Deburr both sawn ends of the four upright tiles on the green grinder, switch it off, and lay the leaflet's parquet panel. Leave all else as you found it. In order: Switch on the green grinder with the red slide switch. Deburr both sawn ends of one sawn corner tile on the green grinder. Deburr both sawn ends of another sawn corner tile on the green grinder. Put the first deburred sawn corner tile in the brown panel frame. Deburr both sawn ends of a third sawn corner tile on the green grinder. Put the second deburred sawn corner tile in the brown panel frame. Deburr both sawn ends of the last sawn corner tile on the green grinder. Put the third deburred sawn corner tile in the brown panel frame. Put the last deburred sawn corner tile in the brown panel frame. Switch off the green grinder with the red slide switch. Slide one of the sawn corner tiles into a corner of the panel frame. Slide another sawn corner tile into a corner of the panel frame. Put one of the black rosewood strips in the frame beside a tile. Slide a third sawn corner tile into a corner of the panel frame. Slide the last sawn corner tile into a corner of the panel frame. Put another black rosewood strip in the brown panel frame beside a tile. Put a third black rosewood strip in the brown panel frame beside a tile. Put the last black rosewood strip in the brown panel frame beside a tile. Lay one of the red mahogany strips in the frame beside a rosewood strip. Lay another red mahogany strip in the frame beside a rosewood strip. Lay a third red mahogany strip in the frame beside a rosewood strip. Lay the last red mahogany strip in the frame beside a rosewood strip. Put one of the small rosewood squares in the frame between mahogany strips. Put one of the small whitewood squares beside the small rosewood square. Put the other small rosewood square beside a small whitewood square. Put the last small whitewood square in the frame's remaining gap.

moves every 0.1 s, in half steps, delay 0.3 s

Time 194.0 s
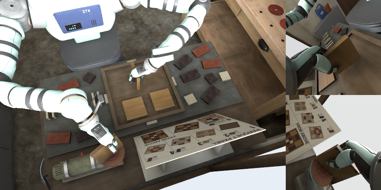C565 R479665278519596478564471429009t514527605i521548606m505549605e383638322 L498691358495600499594505534009t513472604i520451605m506450605e564639423

hold
hold
hold
R497498500
R497500500t503519493m499491495
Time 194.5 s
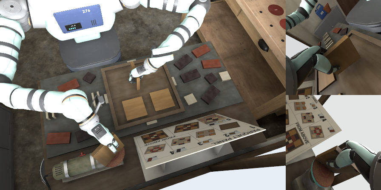C565 R479667278522594475563467430009t514527605i521548606m505550605e382641322 L498691358495600499594505534009t513472604i520451605m506450605e564639423

hold
R497498503
R499500501
R499500501
R499500501m500493497 Lt501485495m499507497
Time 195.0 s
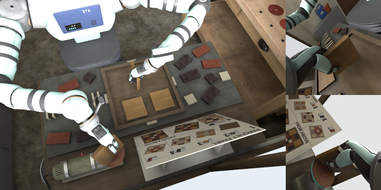C565 R479668278522594475563467430009t513527605i520547606m505549605e382641322 L498691358495600499594505534009t513472604i520451605m506450605e564639423

R499500501
R499502501
hold
Rm499490495
hold
